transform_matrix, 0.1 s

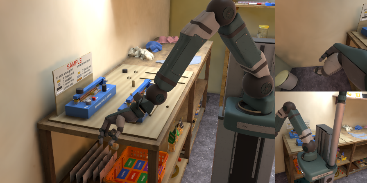R 437 -478 159, 77 -11 -62, -27 -95 -16, 15, tips 15 26 124, 15 68 126, 7 43 74. Base. Camera 1262 -104 701, -88 -28 -37, -31 95 1
matrix: 0.576 -0.266 0.773 0.437 -0.290 -0.950 -0.111 -0.478 0.764 -0.160 -0.625 0.159; gripper: 0.015; thumb: 0.015 0.026 0.124; index: 0.015 0.068 0.126; middle: 0.007 0.043 0.074
base: 0.000 0.000 0.000

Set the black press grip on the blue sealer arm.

matrix: 0.575 -0.268 0.773 0.436 -0.291 -0.950 -0.113 -0.478 0.765 -0.160 -0.624 0.159
base: -0.026 0.000 0.000
